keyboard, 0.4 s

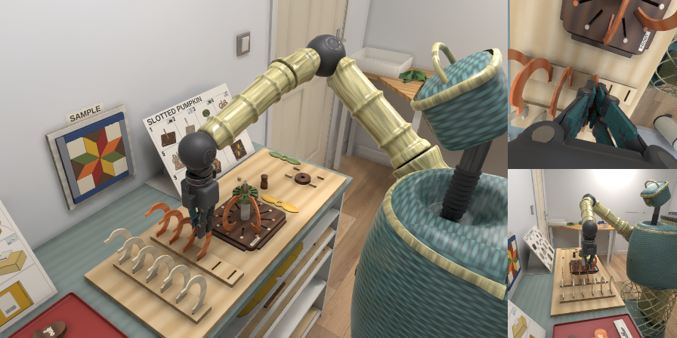R -121 673 754, 0 100 -1, 82 0 -58, 3. Camera 803, 1 54 84, 100 -2 0

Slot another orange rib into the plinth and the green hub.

> d18 r83 w15 e6 x3
